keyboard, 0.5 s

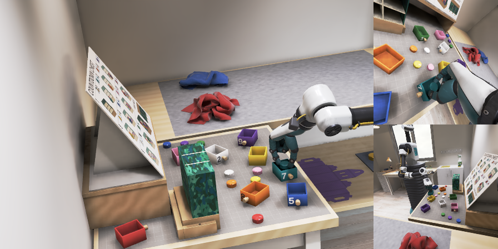R 194 728 1350, 0 100 0, -77 0 63, 12, tips 16 27 125, 15 65 126, 7 43 69, -10 41 61, -21 40 55. Base. Camera 772, -5 40 92, 99 11 0

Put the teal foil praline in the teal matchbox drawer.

> f3 z5 thumb 0 -11 1 index -1 11 1
